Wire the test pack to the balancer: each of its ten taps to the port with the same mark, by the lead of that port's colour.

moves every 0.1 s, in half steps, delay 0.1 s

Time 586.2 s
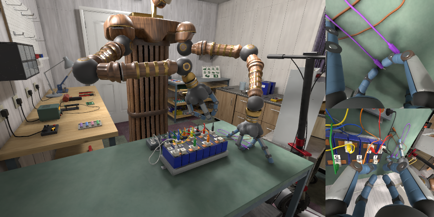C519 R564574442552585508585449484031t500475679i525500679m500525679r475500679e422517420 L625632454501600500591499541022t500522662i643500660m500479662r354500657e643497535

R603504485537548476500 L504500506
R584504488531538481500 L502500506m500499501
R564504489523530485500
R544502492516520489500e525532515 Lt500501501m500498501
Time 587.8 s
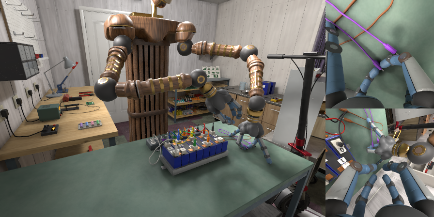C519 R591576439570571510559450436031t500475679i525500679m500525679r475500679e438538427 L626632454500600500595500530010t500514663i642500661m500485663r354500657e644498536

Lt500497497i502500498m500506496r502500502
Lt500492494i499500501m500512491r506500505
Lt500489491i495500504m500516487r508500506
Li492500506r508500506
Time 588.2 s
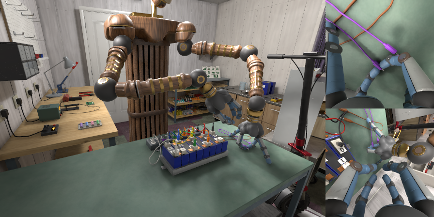C519 R591576439570571510559450436031t500475679i525500679m500525679r475500679e438538427 L626632454499600500595500530007t500513662i642500661m499487662r357500660e644498536

Lt500490493i490500508r508500506
Lm501515489r508500506
Li492500506r508500506
L498498502
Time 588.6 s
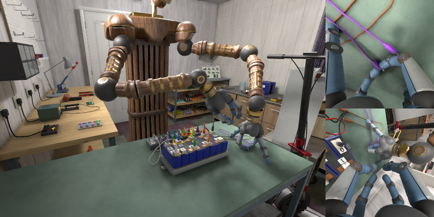C519 R591575439570571510559450436031t500475679i525500679m500525679r475500679e438538427 L626631454500600500595500530006t500512662i637500665m499487662r363500664e644498536

L498478502r508500505e500484498
L498454502i493500505r508500505
L498436498500494502500r508500505
L498428496498484508500r508500505
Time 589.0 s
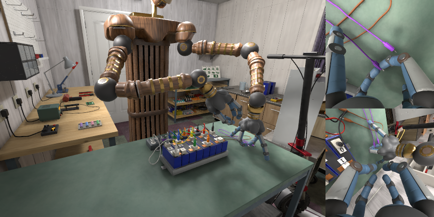C519 R591576439570571510559450436031t500475679i525500679m500525679r475500679e438538427 L626625454499600500595501531006t500512662i630500670m499487662r371500669e645493537

L502428492501466518500r508500505e511482526
Re504500500 L504432490503450528500r509500504e511498529
Re504502500 L503430488506444534500r508500504e511510531
L503426488508442536500e511512529
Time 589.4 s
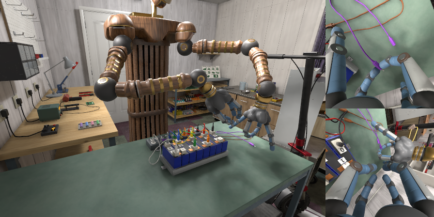C519 R591576439570571510559450436031t500475679i525500679m500525679r475500679e438538427 L627610452484599498581514557006t500512662i629500671m499487662r381500675e647488543

L503422486512442535500e507508520
L501424486516442535500e504510510
Re504496500 L501424486520444537500e500512502
L501424486524448537500e498514496
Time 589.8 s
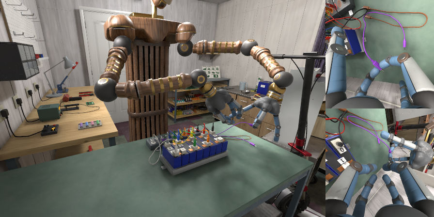C519 R591576439570571510559450436031t500475679i525500679m500525679r475500679e438538427 L627593449460592495542524588006t500512662i629500671m499487662r384500677e650488550

L501424486526448537500e497514488
L499432488530450539500e493514484
L491444486530456537500
L475466487527462531500e493540484
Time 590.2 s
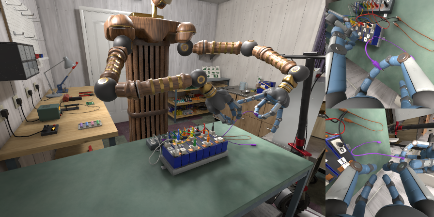C519 R591575439570571510559450436031t500475679i525500679m500525679r475500679e438538427 L627576446438578492499510599006t500512662i629500671m499487662r384500677e650489550

L455506490519476521500e493558486
L442538493
L432556493
L432560493
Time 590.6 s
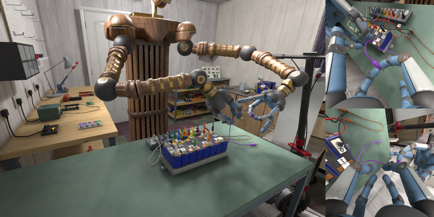C519 R591575439570571510559450436031t500475679i525500679m500525679r475500679e437538427 L617579443430571490484498599006t500512662i629500671m499487662r384500677e649497549

L434546493e489526478
L436528495
L442500497
L450478496
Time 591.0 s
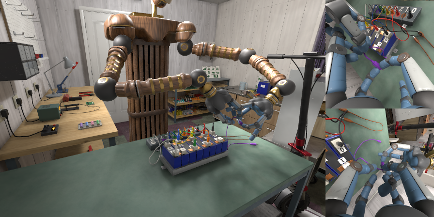C519 R591576439570571510559450436031t500475679i525500679m500525679r475500679e437537427 L603588441430570491485498599006t500512662i629500671m499487662r384500677e648502546

L458464496
L462464496e497480484
L474476497
L488490501
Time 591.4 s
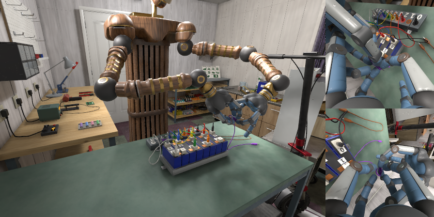C519 R591575439570571510559450436031t500475679i525500679m500525679r475500679e437538427 L595582440430571490485498599006t500512662i628500672m499487662r384500677e648498546

hold
hold
Rt500501499
Rt500505500i496500500m500496500r504500500
